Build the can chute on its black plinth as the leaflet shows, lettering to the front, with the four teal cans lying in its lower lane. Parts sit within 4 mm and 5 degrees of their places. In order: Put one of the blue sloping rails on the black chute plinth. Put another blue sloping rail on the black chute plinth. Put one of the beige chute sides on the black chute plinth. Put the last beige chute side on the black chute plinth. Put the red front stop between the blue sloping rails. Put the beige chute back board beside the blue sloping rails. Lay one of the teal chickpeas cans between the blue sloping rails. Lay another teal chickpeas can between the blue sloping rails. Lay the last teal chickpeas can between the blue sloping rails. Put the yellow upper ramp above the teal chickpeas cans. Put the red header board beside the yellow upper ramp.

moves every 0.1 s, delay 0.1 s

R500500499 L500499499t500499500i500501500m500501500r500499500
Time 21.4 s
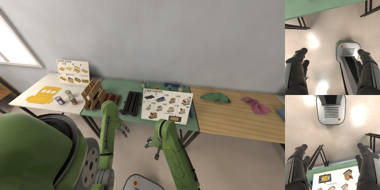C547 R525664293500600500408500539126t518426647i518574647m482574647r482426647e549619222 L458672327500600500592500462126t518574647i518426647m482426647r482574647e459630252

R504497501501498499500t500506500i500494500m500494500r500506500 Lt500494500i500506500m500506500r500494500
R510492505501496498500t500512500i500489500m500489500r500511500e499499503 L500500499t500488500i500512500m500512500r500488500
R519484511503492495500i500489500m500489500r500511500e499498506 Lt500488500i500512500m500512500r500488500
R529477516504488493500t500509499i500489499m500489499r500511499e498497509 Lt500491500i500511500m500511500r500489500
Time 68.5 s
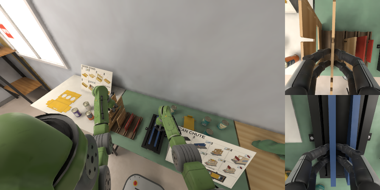C547 R540708346501600502407500537008t518489647i518513646m482512647r482489646e546622271 L441673372508598519593500463003t518509647i518490647m482490647r482510647e452625285

Lt500490495i500514493m500514493r500486493
L500499498t500483491i500522487m500523487r500477487
Lt500481491i500525486m500525486r500475486
hold
Li500524487
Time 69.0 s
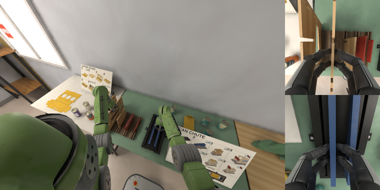C547 R540708346501600502407500537008t518489647i518513646m482512647r482489646e546622271 L441674372508598519593500463000t518508646i518492646m482492646r482508646e452625285

L500497497t500483491
hold
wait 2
R500498498501500500500
hold
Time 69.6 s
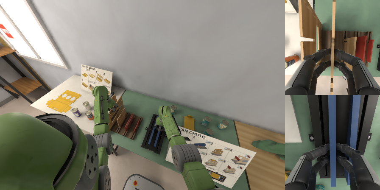C547 R540708346500600502407500537008t518489647i518513646m482512647r482489646e546622271 L441673372508598519593500463000t518508646i518492646m482492646r482508646e452625285

hold
R500499498500500500500
hold
hold
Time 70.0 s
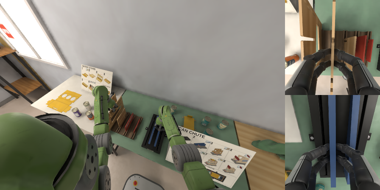C547 R540708347501600502407500537008t518489647i518513646m482512646r482489646e546622272 L441673372508598519593500463000t518508646i518492646m482492646r482508646e453625285

R501499499
R501498499501500500500
L500498498
hold
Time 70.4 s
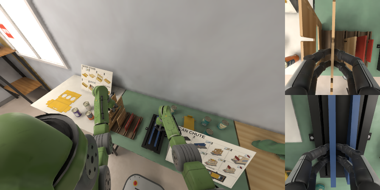C547 R540708347501600503407500537008t518489647i518513646m482512646r482489646e546622271 L441673372508598519593500463000t518508646i518492646m482492646r482508646e453625285

R500499499
R500500498t500512495i500481492m500481491r500519490 L501496499
R499502495499500500500t500503499i500494498m500494498r500506498 L501489499
R499503493498500500500t500499500i500501500m500501500r500499500 L502478499
